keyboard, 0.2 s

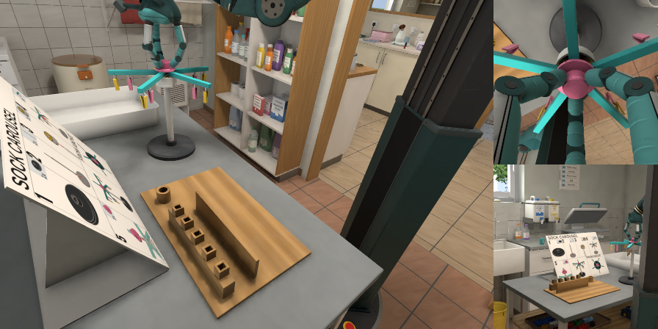R -204 181 732, 1 100 0, 43 0 90, 24, tips 0 -20 152, 17 10 152, -18 10 152. Base. Camera 449, 5 56 83, 100 -9 0

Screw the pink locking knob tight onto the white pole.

> e22 x15
